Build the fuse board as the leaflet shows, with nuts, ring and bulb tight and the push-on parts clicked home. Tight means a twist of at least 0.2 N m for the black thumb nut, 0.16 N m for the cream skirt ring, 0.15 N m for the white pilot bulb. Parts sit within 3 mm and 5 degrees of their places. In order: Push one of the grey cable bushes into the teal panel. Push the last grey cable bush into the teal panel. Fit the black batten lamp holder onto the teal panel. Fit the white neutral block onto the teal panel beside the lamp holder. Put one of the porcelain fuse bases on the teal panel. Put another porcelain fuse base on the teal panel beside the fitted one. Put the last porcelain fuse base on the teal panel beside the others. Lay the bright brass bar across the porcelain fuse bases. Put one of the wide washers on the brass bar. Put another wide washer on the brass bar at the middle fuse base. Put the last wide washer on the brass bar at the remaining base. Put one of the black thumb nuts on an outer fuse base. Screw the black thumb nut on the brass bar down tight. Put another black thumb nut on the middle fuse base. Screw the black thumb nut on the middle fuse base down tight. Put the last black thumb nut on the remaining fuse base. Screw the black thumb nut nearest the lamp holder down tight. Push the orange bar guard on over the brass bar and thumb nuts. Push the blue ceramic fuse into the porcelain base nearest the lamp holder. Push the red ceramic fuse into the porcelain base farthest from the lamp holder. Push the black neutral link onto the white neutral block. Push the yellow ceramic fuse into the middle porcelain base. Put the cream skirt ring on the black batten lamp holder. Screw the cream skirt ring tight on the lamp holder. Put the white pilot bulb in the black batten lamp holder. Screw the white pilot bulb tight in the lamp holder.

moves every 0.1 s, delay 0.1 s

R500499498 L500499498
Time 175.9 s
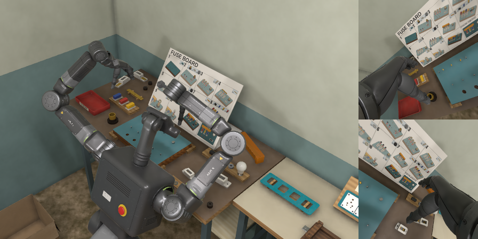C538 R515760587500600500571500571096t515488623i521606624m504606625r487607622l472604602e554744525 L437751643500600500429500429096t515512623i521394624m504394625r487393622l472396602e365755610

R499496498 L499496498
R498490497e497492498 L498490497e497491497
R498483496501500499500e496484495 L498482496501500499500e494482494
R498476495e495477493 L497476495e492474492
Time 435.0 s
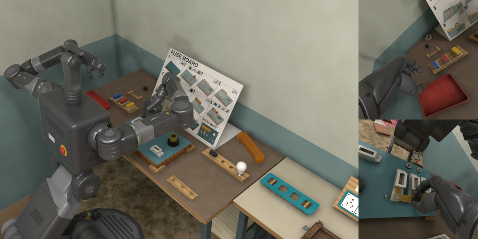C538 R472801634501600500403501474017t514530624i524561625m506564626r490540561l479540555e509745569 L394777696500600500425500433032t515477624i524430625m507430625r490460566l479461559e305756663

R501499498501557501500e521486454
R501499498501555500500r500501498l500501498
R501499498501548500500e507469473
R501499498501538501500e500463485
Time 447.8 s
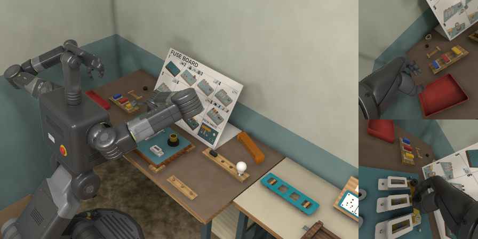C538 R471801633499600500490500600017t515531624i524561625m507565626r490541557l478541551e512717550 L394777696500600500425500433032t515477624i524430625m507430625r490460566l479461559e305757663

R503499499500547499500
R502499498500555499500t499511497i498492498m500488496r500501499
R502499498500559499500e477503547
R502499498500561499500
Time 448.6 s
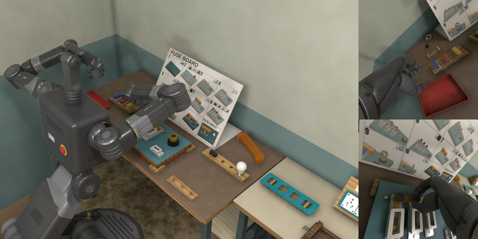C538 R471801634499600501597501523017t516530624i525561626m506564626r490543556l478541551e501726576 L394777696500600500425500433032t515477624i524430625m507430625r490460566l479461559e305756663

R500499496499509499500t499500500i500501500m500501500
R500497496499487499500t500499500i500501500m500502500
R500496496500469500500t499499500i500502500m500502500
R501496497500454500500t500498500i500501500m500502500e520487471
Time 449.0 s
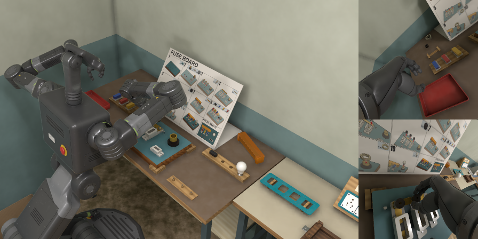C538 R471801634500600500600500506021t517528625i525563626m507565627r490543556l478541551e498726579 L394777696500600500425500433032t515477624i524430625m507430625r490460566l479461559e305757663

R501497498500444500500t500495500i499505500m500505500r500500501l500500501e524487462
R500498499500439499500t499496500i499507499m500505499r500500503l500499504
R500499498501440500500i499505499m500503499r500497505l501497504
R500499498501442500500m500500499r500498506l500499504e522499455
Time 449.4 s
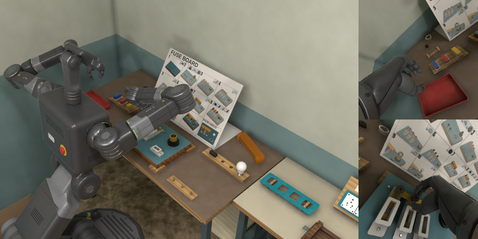C538 R472800633499600499571501570028t517526624i524568626m507570626r490542557l478541552e508722564 L394777696500600500425500433032t515477624i524430625m507430625r490460566l479461559e305756663

R500499498501445500500t498497500r500499503l500500503
R500499499501453500500t499496500i500499500r500500502l500500503e505488477 Le500500500
R500498499501463500500t499498500r500500502l501500502
R501498500501469500500l501500502
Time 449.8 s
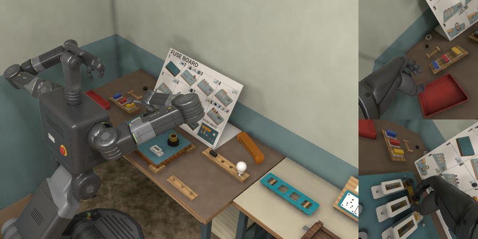C538 R472800633500600499504501600032t515524624i524570625m507570625r490540562l478540557e514721550 L394777696500600500425500433032t515477624i524430625m507430625r490460566l479461559e304756662

R501498500501472500500t500501500r500500502
R502498500501472501500r500500502l500500501e508516495
R501499499501471501500
R501500499501468500500r500500501
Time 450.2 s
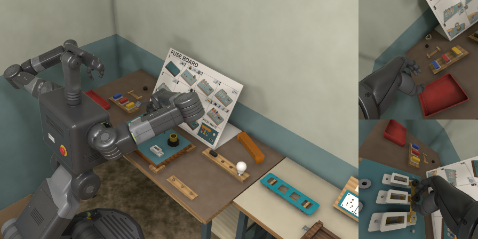C538 R472800633500600499463501593031t515523624i524570625m507570625r490540565l479540559e514720548 L394777696500600500425500433032t515477624i524430625m507430625r490460566l479461559e304756663

R500499499501467500500
R500499499500464500500
R500500499500456500500
R500500500500449500500e490526533
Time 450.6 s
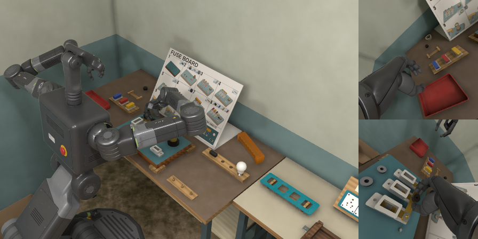C538 R472800633500600500425500567031t515524624i524570625m507570625r490540566l478540559e517736548 L394777696500600500425500433032t515477624i524430625m507430625r490460566l479461559e304756663

R500500500500444500500
R500499500500441500500e476510548
R500501499500440499500
R500503499500442499500e468502548
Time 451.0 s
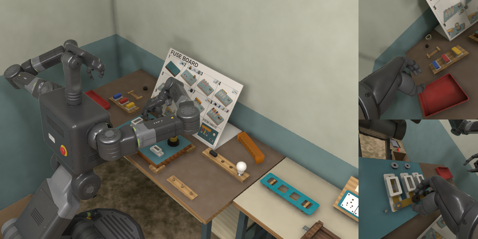C538 R472800634499600500400499506031t515524624i524569625m507570625r490540566l478540559e512745564 L394777696500600500425500433032t515477624i524430625m507430625r490460566l479461559e304756663

R500503499500448499500
R500501499500457499500t500503500i500500501m500497500
R501500498500475498500t500505500i500497501m500496501
R501500498i500496500m500497501
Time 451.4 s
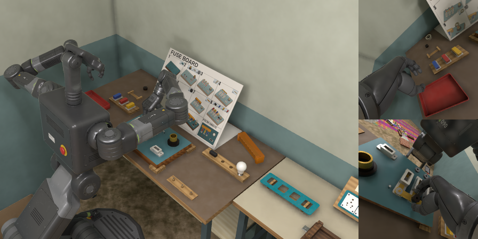C538 R471801634498600500429499430028t515524624i524568625m506567624r490540566l478540559e501746580 L394777696500600500425500433032t515477624i524430625m507430625r490460566l479461559e305756663

Rt500505500i500494500m500496501
Rt501500500i500494500m500495500
Ri500495500m500499500
Rt501505499i500499499m500498499
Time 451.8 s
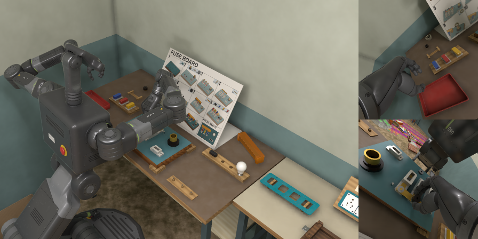C538 R472801634499600500434500425020t514528625i524563626m506563626r490540566l478540559e499746581 L394777696500600500425500433032t515477624i524430625m507430625r490460566l479461559e305756663

Rt501512497i499497498m500496498r500500498l501500499
R501500499500510500500t501515496i499495498m500494497r500500497l501500497e504497495
R501500499500526500500t501511498i499495499m500495498r500500497
R501499498501543500500r500500497l501500498
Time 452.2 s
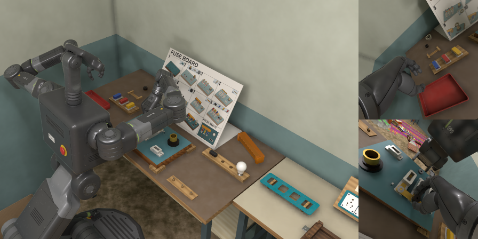C538 R472801634500600500431500428018t514529624i524562625m507563625r490540564l479540558e500745580 L394777696500600500425500433032t515477624i524430625m507430625r490460566l479461559e305756663

R501499498501553500500t502511497i499494498m499493497r500500497l501500498e530501460
R501500498500558501500t503512496l500500498
R501500498500561501500t504514496i499493498m499492497r500500497l500500498e528492450
R501499498501559501500l500500498
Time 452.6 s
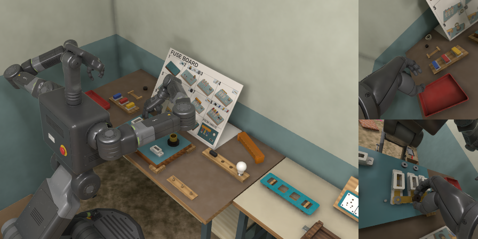C538 R472801634501600500401501488018t513530624i524562625m506563625r490540561l479540555e511745566 L394777696500600500425500433032t515477624i524430625m507430625r490460566l479461559e305756663

R501499498501555500500t503513497r500501497l500501498e516478459
R500499498501551501500t503512497l500501498
R500499498501541501500e502466482
R500499498500534501500i498491497r500501499l500501499
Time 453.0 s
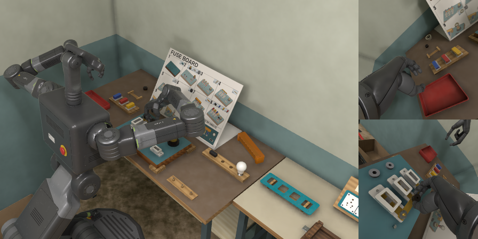C538 R472801634500600500422500562017t514531624i524563626m506563625r490541557l479541552e517737549 L394777696500600500425500433032t515477624i524430625m507430625r490460566l479461559e304756663

R500500498500530500500e491457500
R500500498500529500500
R500499497500527500500t501512497r499502499e486464507
R500500497500526500500e494487504
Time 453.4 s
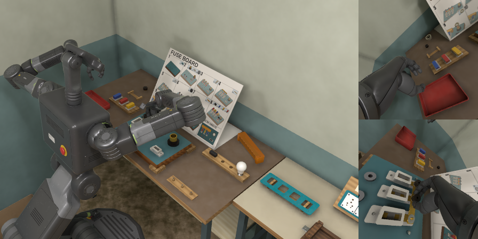C538 R472801634500600500457500590017t515531624i524563625m506563625r490541557l478542551e514721548 L394777696500600500425500433032t515477624i524430625m507430625r490460566l479461559e305756663

R500500498500526500500e504511500
R501500498500526500500
R501500498500531500500
R500500498500541499500
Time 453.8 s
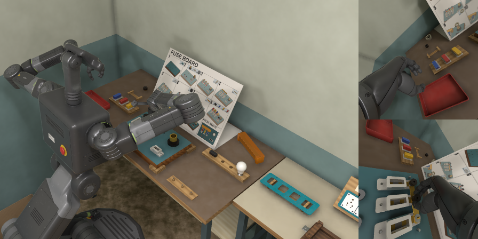C538 R471801634499600500487500599017t514531624i524563625m506563626r490543556l478542551e514721548 L394777696500600500425500433032t515477624i524430625m507430625r490460566l479461559e304756663

R500500498500549499500e490505530
R500500498500554500500
R500500498500558500500e475501548
R500500499499561500500
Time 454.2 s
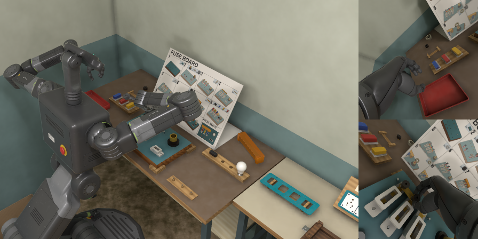C538 R471801634499600500553500585017t515531624i524563625m506563625r490543556l478542551e511724559 L394777696500600500425500433032t515477624i524430625m507430625r490460566l479461559e304756662

R500499498499559499500e470506546
R500499498499552499500
R500500498499542499500t500509497i498494498m500495498
R500500498499524500500t500503499i500498499m500499499
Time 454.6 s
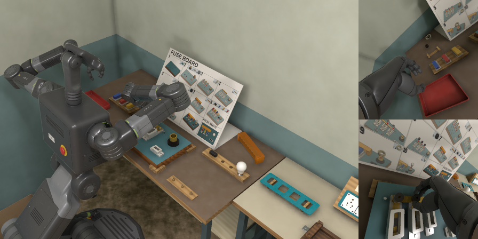C538 R471801634499600501598501519017t515530624i524563625m506562625r490543556l478542551e500727577 L394777696500600500425500433032t515477624i524430625m507430625r490460566l479461559e305756663

Rt501500500i500501500m500501500
R500499497t501499500i500502500m500501500
Rt500498500i500502500m500502500
Rt500498500i500502500m500503500
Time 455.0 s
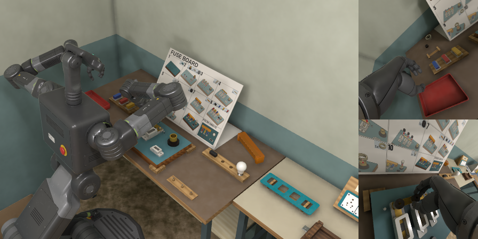C538 R471801633499600500600501498020t515529624i525565625m506563625r490543556l478542551e498729580 L394777696500600500425500433032t515477624i524430625m507430625r490460566l479461559e305756663

Rt500495500i500505500m500506500r500499502l500499501
Rt500496500i499504500r500498504
Rr500499503l501498505
R500499500501496500500r500499506l501499504
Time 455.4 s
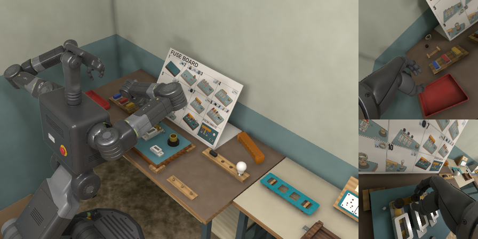C538 R471801633499600500600501498030t515524624i524569625m506569625r490542558l478541552e498729580 L394777696500600500425500433032t515477624i524430625m507430625r490460566l479461559e305756663

R500497500501482500500e505492492
R500496499500466500500r500500503l500500502
R501496499500452500500r500500502e520486470
R500498498500444500500r500500502l500500502e526492461
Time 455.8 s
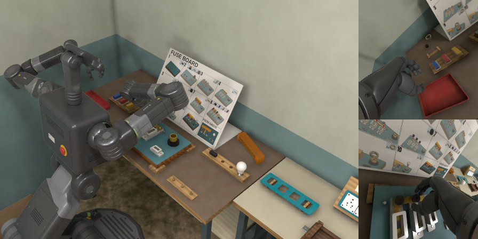C538 R471801634499600500597500523031t515524624i524570625m506570625r490541563l478540556e501726576 L394777696500600500425500433032t515477624i524430625m507430625r490460566l479461559e305756663

R500499497501440500500m501500500e528497454
R500500497501440500500r500500501l501500502
R500499497501444500500e520500457
R500500498500448500500
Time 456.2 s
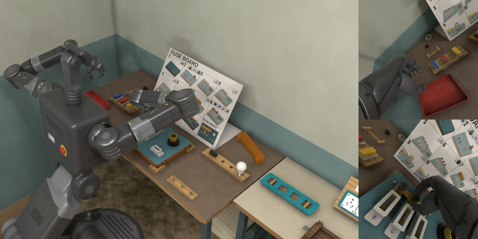C538 R471800634500600500550500587029t516526624i524570625m507570625r490541565l478539559e511724558 L394777696500600500425500433032t515477624i524430625m507430625r490460566l479461559e304756663

R500499498500456501500t499497501e503488478
R501499499501465501500t500498500
R501498499501470501500t500500499
R501499500501472501500t500501500
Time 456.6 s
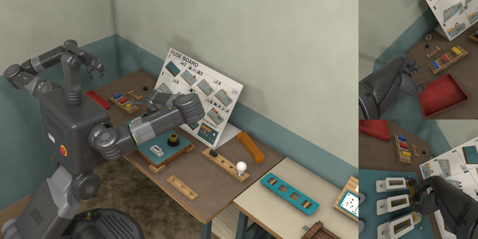C538 R471800633500600499489501599032t515523625i524570625m507570625r490541566l479539559e514720549 L394777696500600500425500433032t515477624i524430625m507430625r490460566l479461559e304756662

R501499500501472500500e508519494
R501499499501470500500
R501500498500469500500
R501499499500468500500
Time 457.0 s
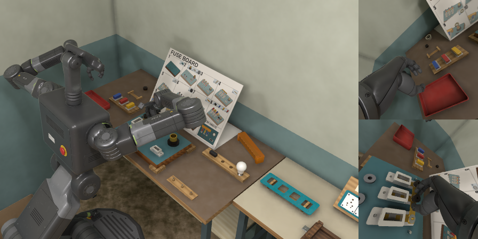C538 R471800633500600500450500587031t515524625i524570625m507570625r490541566l479539559e516727546 L394777696500600500425500433032t515477624i524430625m507430625r490460566l479461559e305757663

R500499499500463500500
R500499499500455500500e495530523
R501500500500448500500
R501500500500444500500e482516543
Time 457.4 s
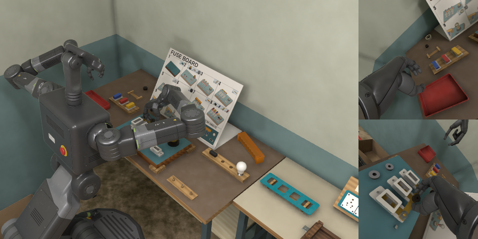C538 R472800633500600500418500557031t515524625i524570625m507570625r490541566l479539559e517740551 L394777696500600500425500433032t515477624i524430625m507430625r490460566l479461559e305756663

R500501499500441500500
R500502499500439499500e470504551
R500503499500442499500
R501502499500448499500
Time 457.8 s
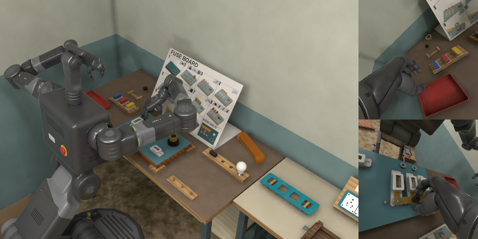C538 R472800634499600501404499471030t515524625i523567625m507570625r490541566l479539559e508746569 L394777696500600500426500433032t515477624i524430625m507430625r490460566l479461559e305756663

R501501498500461499500t500505500i501498501m500496500e477497527
R501501498500479498500t500506500m500496501
Rt500506500i500495500m500497501
R501500499500501498500t500501500i500494500m500496501
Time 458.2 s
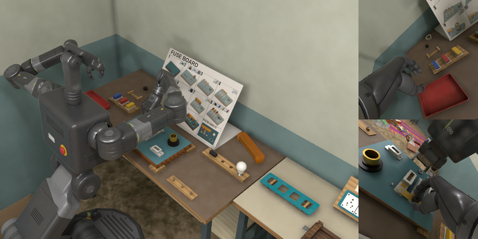C538 R472801634498600500434499425024t515527625i524566626m507565625r490541566l479539559e500745580 L394777696500600500425500433032t515477624i524430625m507430625r490460566l479461559e304756663

R501500499500507499500i500494500m500501500
R500501499500517499500i500494500
R501501499500527499500t501511497i499496498m500495498
R500502498500537500500t502521494i498492497m499489497r500500497l500500498e520501476
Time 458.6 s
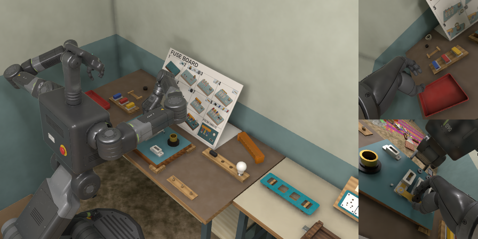C538 R472801634499600500427500432021t514527625i524561626m507564625r490541566l479539559e501746579 L394777696500600500425500433032t515477624i524430625m507430625r490460566l479461559e305756663

R500501499500543500500t505530489i497488495m499485495
R500501499500546500500t506530489i497487495m499485494r500500497l501500497
R500501499501546500500m499485493r500500497e523497462
R500500499501545500500l501501498
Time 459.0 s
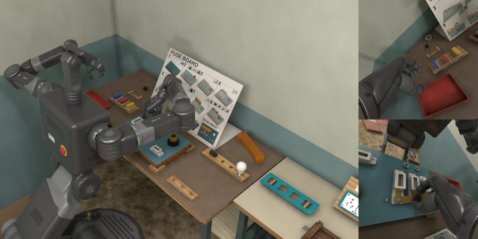C538 R472801633500600499402500482016t513531624i524560625m506563625r490541563l479539557e510746567 L394777696500600500425500433032t515477624i524430625m507430625r490460566l479461559e304756663

R500500500501546500500r500500497l500500498
R501500500500546500500t508528489i498489496l500500498e513484467
R501500500501544500500t509528489r500501497l500500498
R501500501501539500500
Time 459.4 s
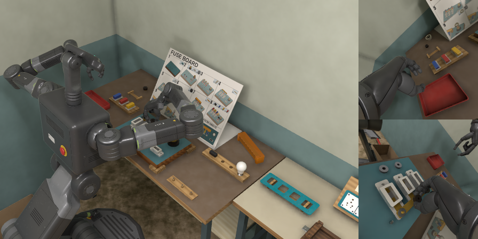C538 R471801633500600499410500544015t510531624i523558625m506564625r490540560l479540554e517742552 L394777696500600500425500433032t515477624i524430625m507430625r490460566l479461559e304756663

R502500501501530500500t511527490m499483493r500501498l500501498e501476488
R503500501501516500500
R503500500500506500500t512528489r500501498
hold
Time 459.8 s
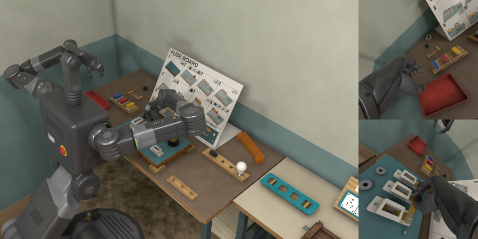C538 R471801633499600500435499576015t510531624i523557624m506564626r490542557l478541552e518734547 L394777696500600500425500433032t515477624i524430625m507430625r490460566l479461559e304756663

Rt513528489m499482492r499501499l500501499
hold
R503500501500506499500
R503500501500511499500
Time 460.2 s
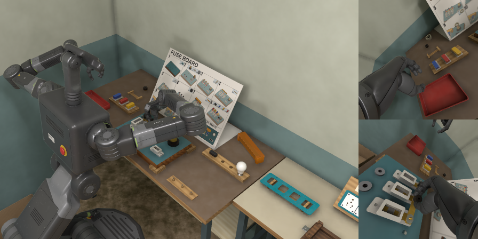C538 R471801633499600500436499577014t510531624i523557624m506564626r490543556l478542551e518734547 L394777696500600500425500433032t515477624i524430625m507430625r490460566l479461559e304756663

R503500500500514499500t514528489e496480501
R504500500500515499500
R504500500500511500500
hold
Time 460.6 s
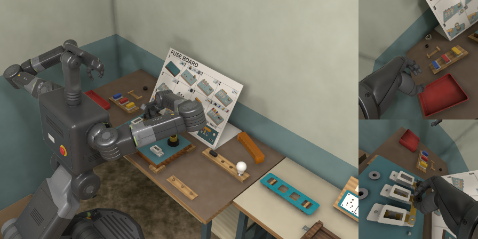C538 R470801633499600500449500586015t512531624i523557624m506565626r489543556l478542551e516728547 L394777696500600500425500433032t515477624i524430625m507430625r490460566l479461559e304756663

hold
hold
hold
R501499499500500500500
hold
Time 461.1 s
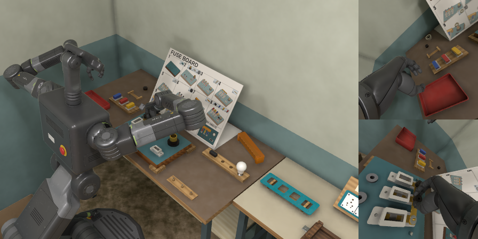C538 R470801633498600500452499588015t512531624i523557624m506565626r489543556l478542551e516727547 L394777696500600500425500433032t515477624i524430625m507430625r490460566l479461559e304756663

hold
hold
R500499499500500500500
hold
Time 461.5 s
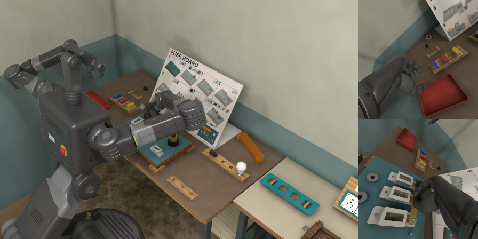C538 R470801633498600500452499588014t512531624i523557624m506565626r489543556l478542551e516727546 L394777696500600500425500433032t515477624i524430625m507430625r490460566l479461559e304756663

Rt513528489i499492497
hold
Rt511523492i499493498m499485494
R502500499500503499500t504509498i499498499m500494498
R504500500500504498500t500499500i499501500m500501500
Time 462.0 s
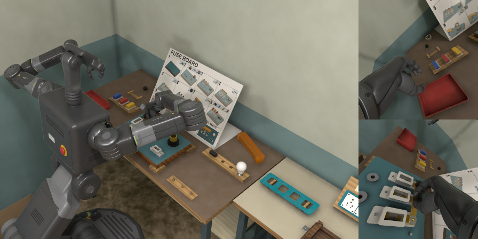C538 R470801633498600500451499587015t513531624i524557625m506565626r489543556l478542551e516727546 L394777696500600500425500433032t515477624i524430625m507430625r490460566l479461559e304756663

Rt500499500i499501500m500501500
Rt500498500i500502500m500501500
Rt500498500i500502500m500501500
R503500500500500500500t501495500i500506500m500504500r500500501l500500501
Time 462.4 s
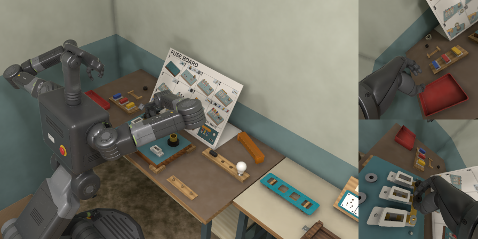C538 R471801633500600500454500589020t512529624i523560625m506567626r489543556l478542551e516726547 L394777696500600500426500433032t515477624i524430625m507430625r490460566l479461559e304756662

Rt502495500i500510500m500506499r500500503l500498504
Ri500510500m500504499r500499503l500499503
Rt502499500i500506500m500500499r500498506l501498505
R500494499i500501500m500498500r500499504l501500503 L504500501t500501500i500498500m500498500
